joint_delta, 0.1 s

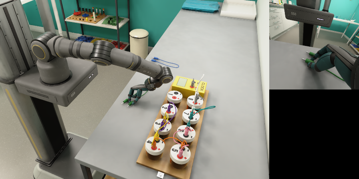R joints 0 82 41 57 -35 103 -114, 408 102 11, -17 -53 -83, -96 29 0, 0, tips 15 31 104, 15 51 106, 6 36 57. Torso joints 581. Base. Camera 723 -615 730, -30 71 -63, 92 38 -1

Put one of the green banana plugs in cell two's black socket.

R504494500507501497502500t500514495i501485494m500500497 B500500500
